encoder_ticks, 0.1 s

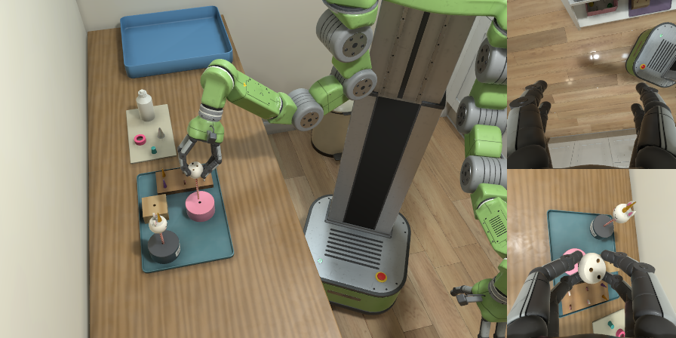R joints 51 -21 73 81 149 135 149, 425 -497 187, 51 -13 -85, 39 -85 37, 26, tips 19 -20 146, 18 22 146, -18 21 147, -18 -21 146. L joints 9 5 54 50 130 138 140, 561 258 41, 3 -5 -100, -94 -34 -1, 126, tips 18 74 147, 18 -74 147, -18 -74 147, -18 74 147. Torso joints 702. Base. Camera 1130 -122 1106, -62 -19 -76, -29 96 0
2628,1813,2879,2974,3740,3583,3746,26,19,-20,146,18,22,146,-18,21,147,-18,-21,146,2148,2105,2667,2617,3531,3621,3637,126,18,74,147,18,-74,147,-18,-74,147,-18,74,147,702,0,0,2048

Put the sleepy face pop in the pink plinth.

2633,1815,2877,2968,3750,3583,3728,11,19,-18,145,18,19,145,-18,18,145,-18,-19,145,2148,2105,2667,2617,3531,3621,3637,126,18,74,147,18,-74,147,-18,-74,147,-18,74,147,702,0,0,2048
